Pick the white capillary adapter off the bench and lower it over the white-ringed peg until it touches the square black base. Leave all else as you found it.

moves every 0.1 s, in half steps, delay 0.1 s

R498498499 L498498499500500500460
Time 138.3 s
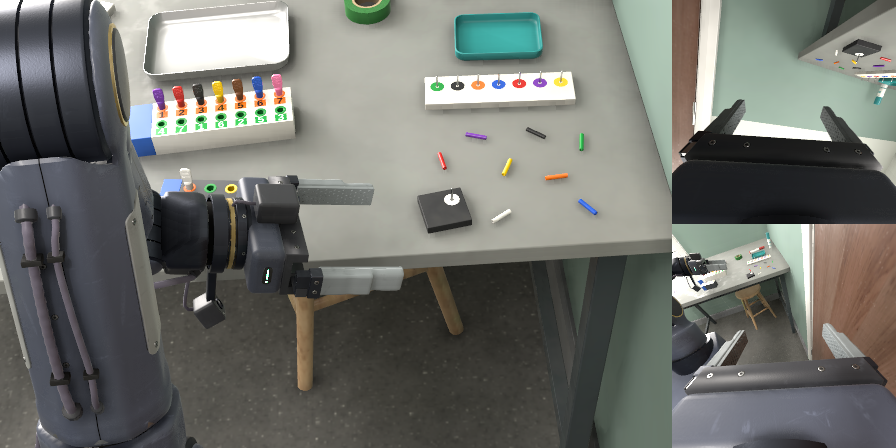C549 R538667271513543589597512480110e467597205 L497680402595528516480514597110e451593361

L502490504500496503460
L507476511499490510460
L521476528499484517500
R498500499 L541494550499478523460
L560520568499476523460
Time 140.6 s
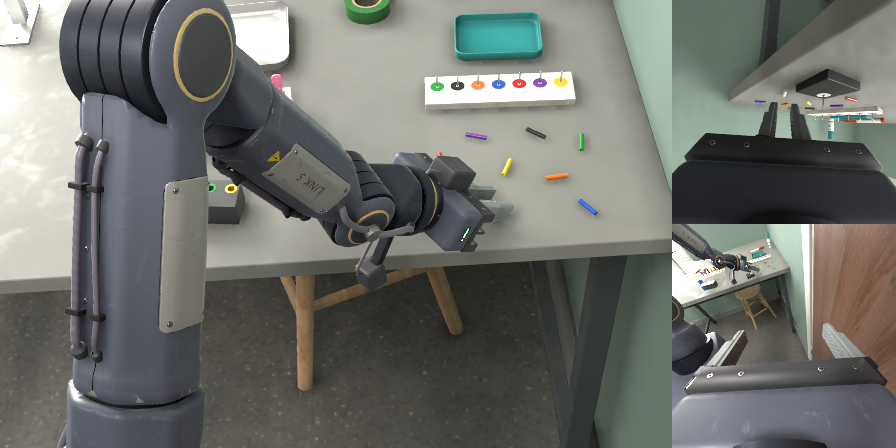C549 R538667271513543589597512480110e467597205 L528709436565560546442500582018e461606382

hold
hold
L502504501500500500495
L504508501
L504512501
L502514501
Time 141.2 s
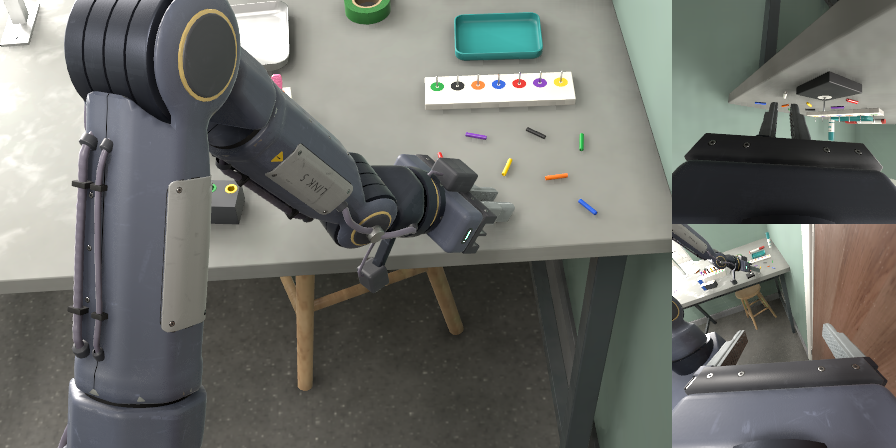C549 R538667271513543589597512480110e467597205 L528710436565560546442500582013e462606383

L500514500
L498512499
L498508499
L498506499
hold
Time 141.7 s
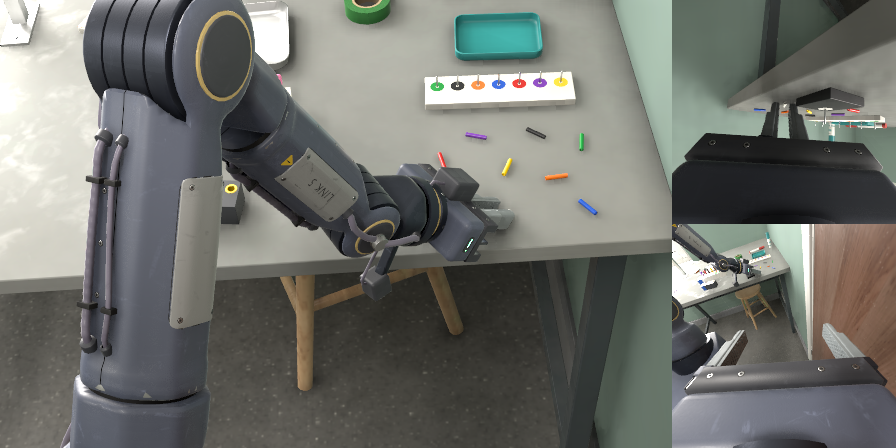C549 R538667271513543589597512480110e467597205 L529714436565560546442500582013e464609386

hold
L498498499500500500487
hold
hold
hold
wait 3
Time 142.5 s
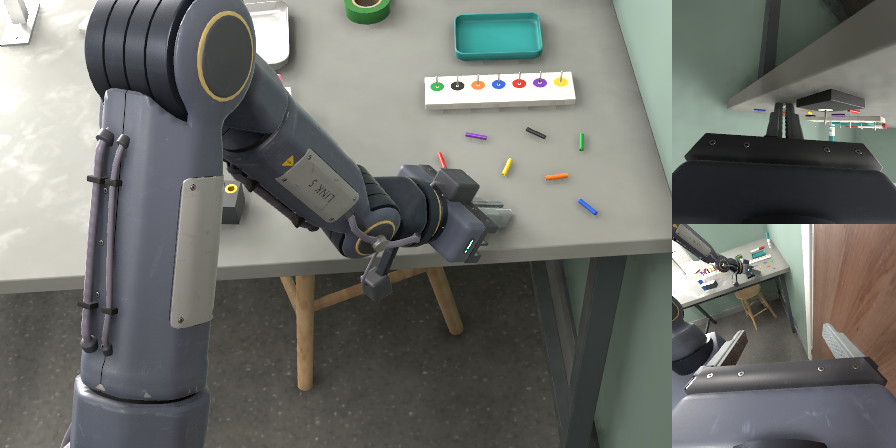C549 R538667271513543589597512480110e467597205 L529714436565560546442500582004e464609386

hold
L498494499
L498490499502502501500
L497482500507508504500
L497474500512516507500e482488490
L497470500521524512500e479486488
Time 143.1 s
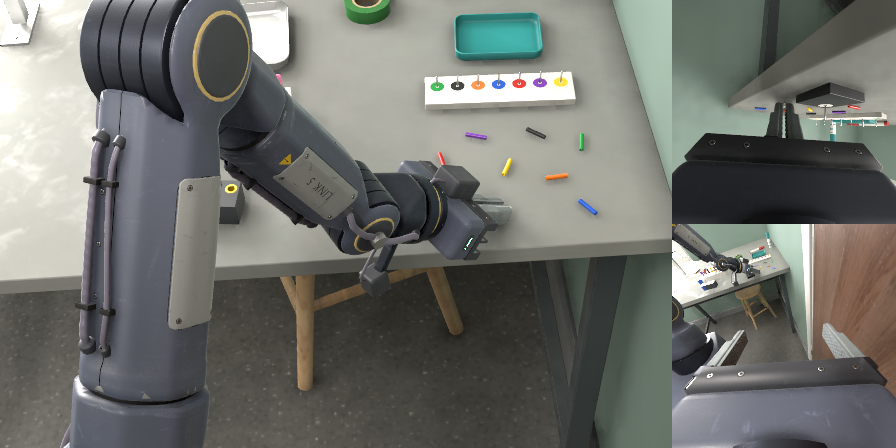C549 R538667271513543589597512480110e467597205 L529713436566560546444497583004e463608385

L496470502529534519500
L494472501536544522500
L492472504542550525500
L492474504545554527500
L491476505545554530500
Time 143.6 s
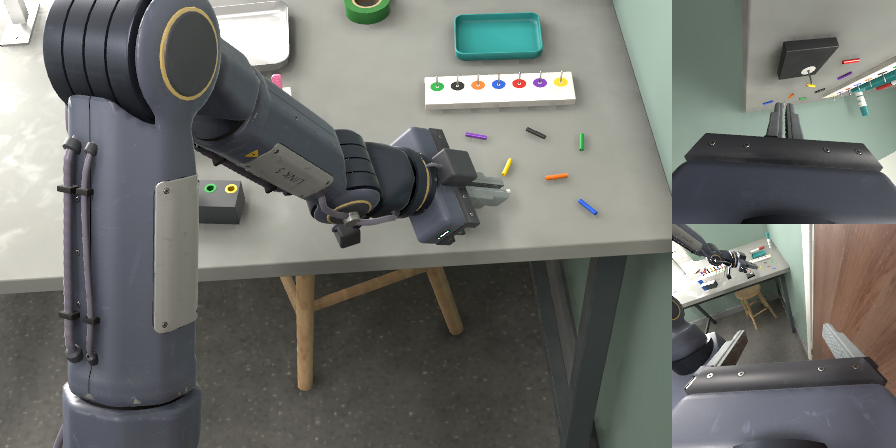C549 R538667271513543589597512480110e467597205 L528705437570559540478465591004e459605381

L489478504547554528500
L487480503547556528500
L487482503547556528500
L486484504545554530500
L485486506547556531500
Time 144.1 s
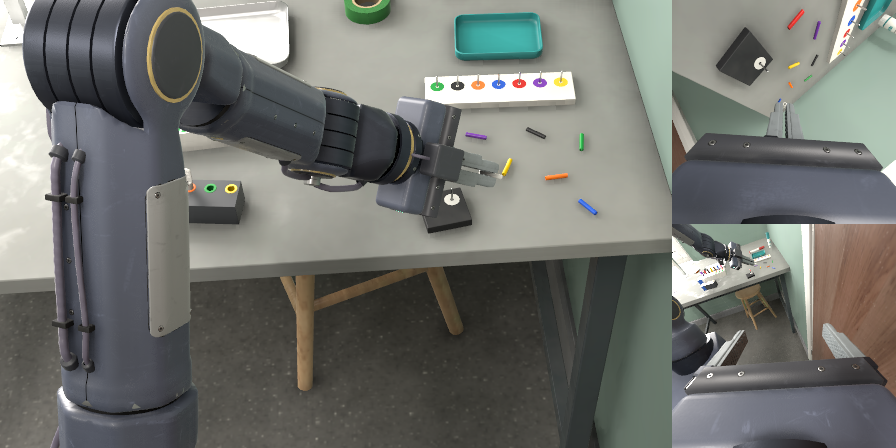C549 R538667271513543589597512480110e467597205 L525700438571563530533432565004e457602378

L483490504547554528500
L481492505547556528500
L481494505547556528500
L483496504545554530500
L482500503547554531500
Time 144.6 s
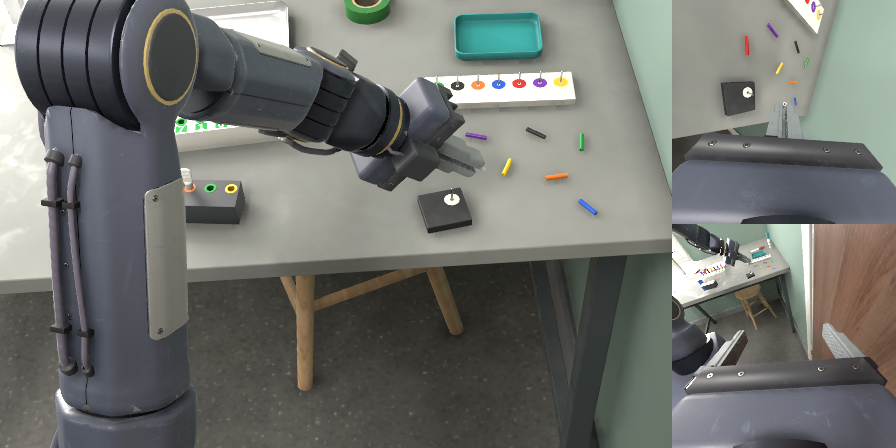C549 R538667271513543589597512480110e467597205 L521698440567570524571430506004e456601377

L482502503548554530500
L480506502547556528500
L482508503544554529500
L483510502544552529500
L487512500539546525500
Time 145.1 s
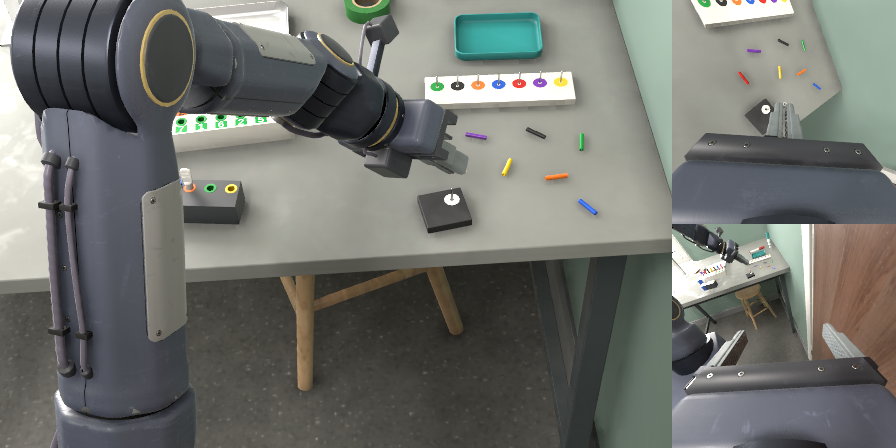C549 R538667271513543589597512480110e467597205 L517699441559577524573462443004e456601376

L487512500535540521500
L490512499527532517500
L493512499523524514500
L497510497516518508500
L498508499509510505500
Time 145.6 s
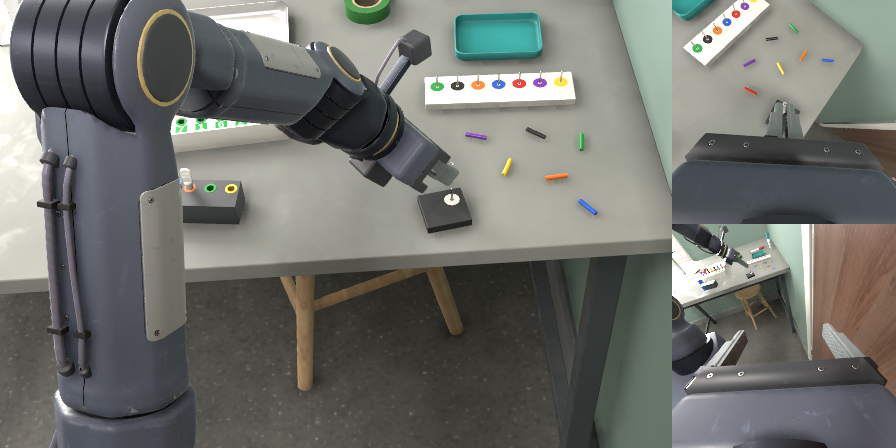C549 R538667271513543589597512480110e467597205 L514703441553580528552495415004e456601376

L497504500503504503500
L498502499
L497500497
L497500497
hold
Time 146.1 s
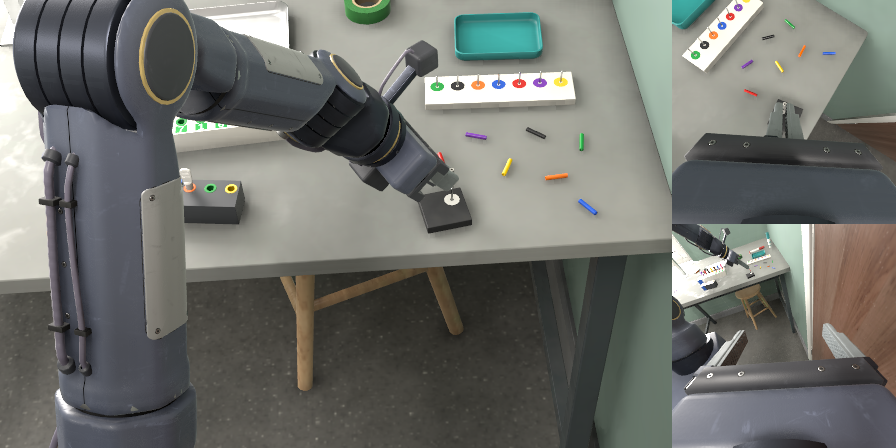C549 R538667271513543589597512480110e467597205 L514705441552580529548500412004e456601377

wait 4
L498500499
L500502500
L500502500
L498502499
L498504499
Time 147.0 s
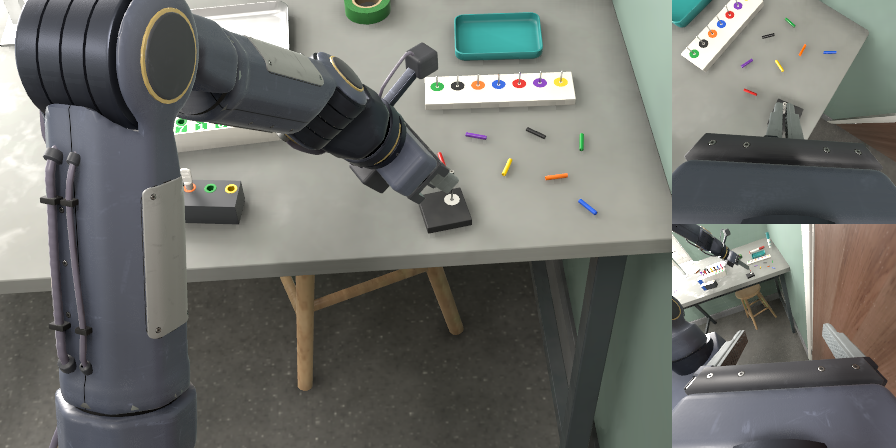C549 R538667271513543589597512480110e467597205 L514705441552580529548500412004e456602378

L498506499
L498506499
L498508499
L498510499
L498510499
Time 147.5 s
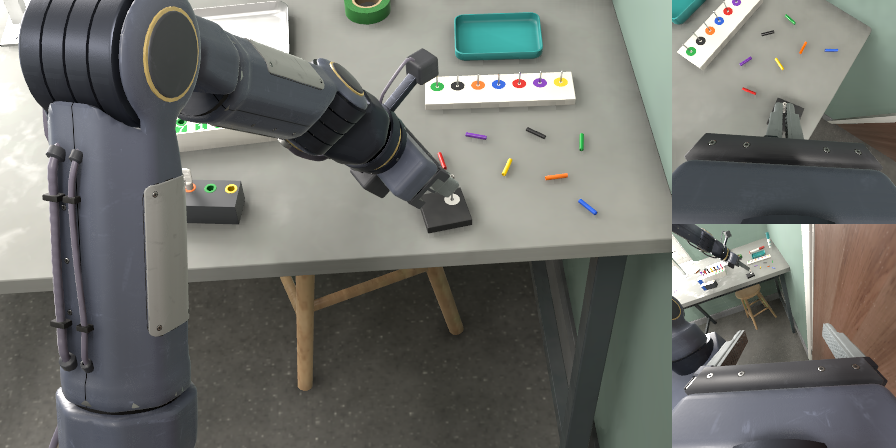C549 R538667271513543589597512480110e467597205 L514707441552580529548500412004e456603379

L498508499
L497506500
L498504499
L498504499
hold
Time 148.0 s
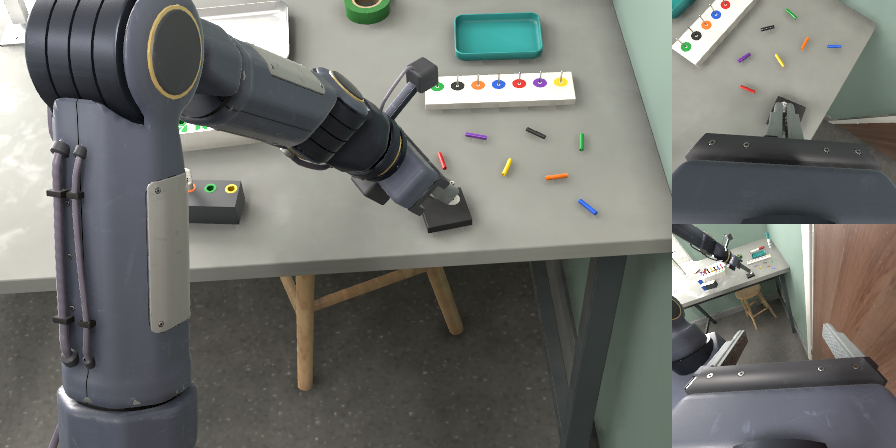C549 R538667271513543589597512480110e467597205 L514710441552580529548500412004e456604381

hold
hold
L498500499500500500518
hold
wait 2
L498498499
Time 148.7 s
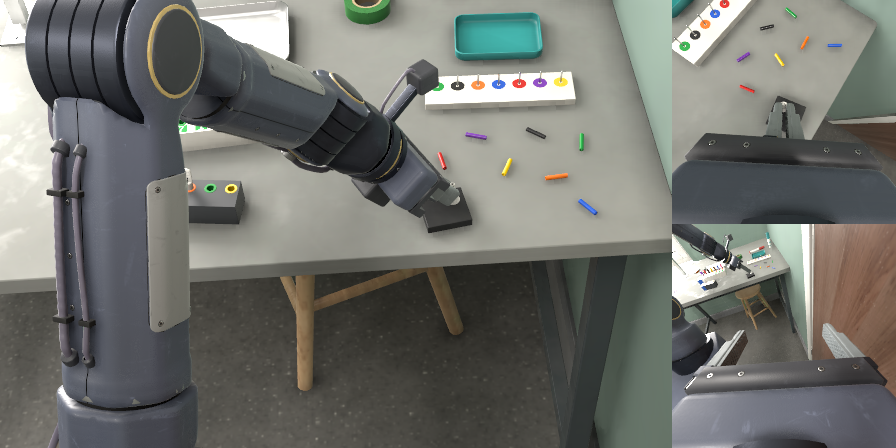C549 R538667271513543589597512480110e467597205 L514711441552580529548500412013e456604381

hold
L494488498
L489472494
L485454490
L481442489
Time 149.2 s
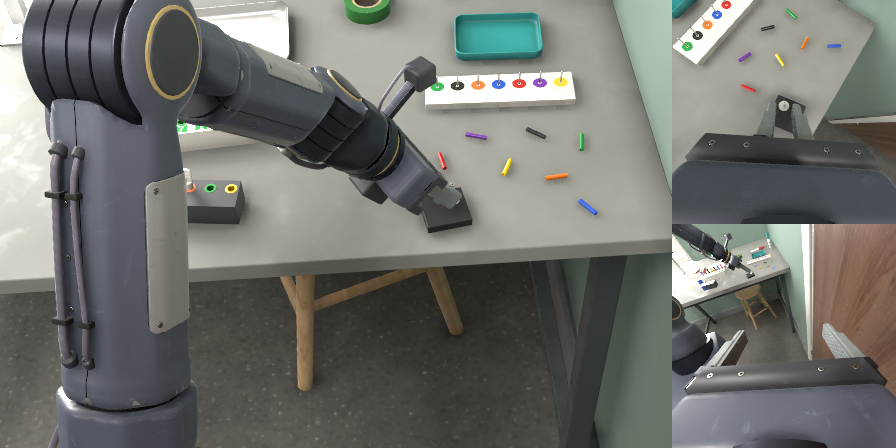C549 R538667271513543589597512480110e467597205 L514708441552580529548500412022e456603379

L479440491
L482444490
L485454490
L488464493
L491478495
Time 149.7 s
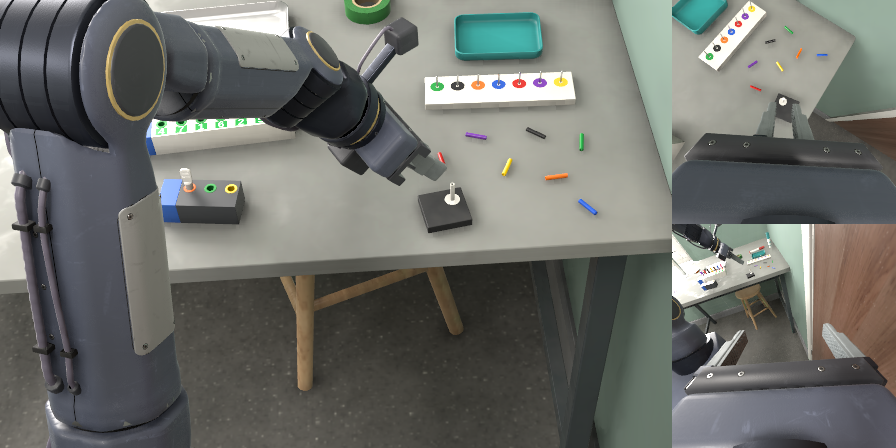C549 R538667271513543589597512480110e467597205 L509694438552580529548500412022e453596368

L496488499
hold
L498498499
hold
hold
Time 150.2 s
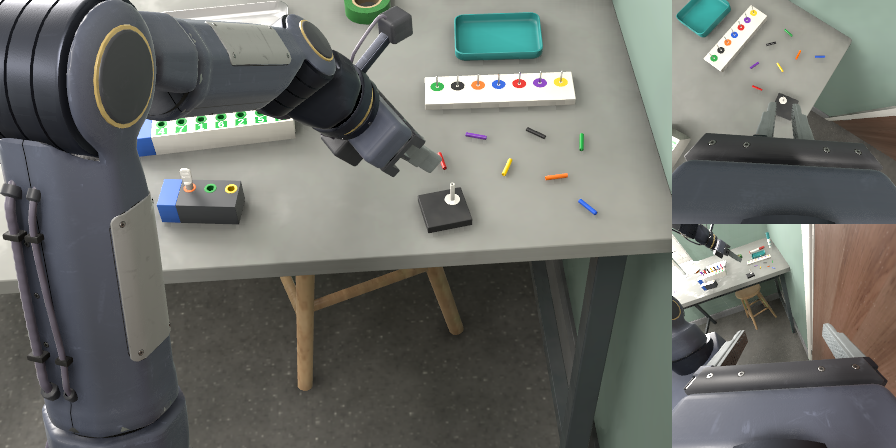C549 R538667271513543589597512480110e467597205 L508692438552580529548500412022e452595366

hold
hold
hold
hold
hold
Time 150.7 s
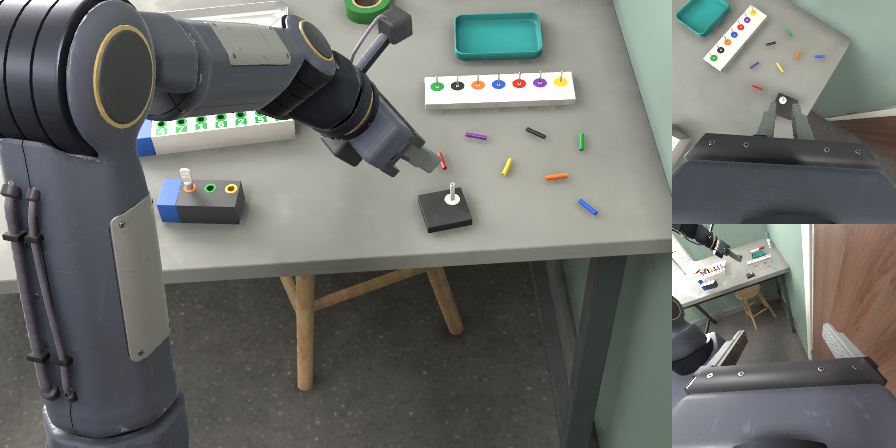C549 R538667271513543589597512480110e467597205 L508692438552580529548500412022e452595366

done
